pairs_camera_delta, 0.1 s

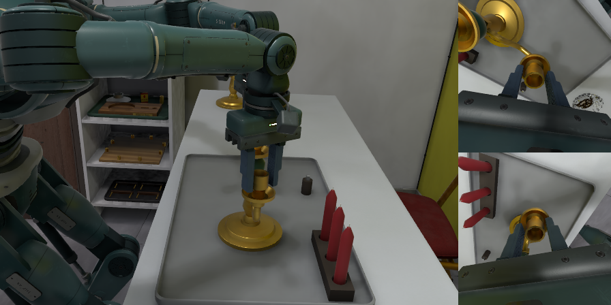R 50 46 707, -3 91 42, -87 18 -46, 38. L 49 -50 919, -4 91 42, -39 -40 83, 38. Base. Camera 519, 4 -91 -41

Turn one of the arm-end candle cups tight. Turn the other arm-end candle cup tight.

R: position x=+0 y=+0 z=+0 rotation rx=+1.0 ry=-24.8 rz=-11.8 | L: position x=+0 y=+0 z=+0 rotation rx=+0.9 ry=-25.4 rz=-11.8
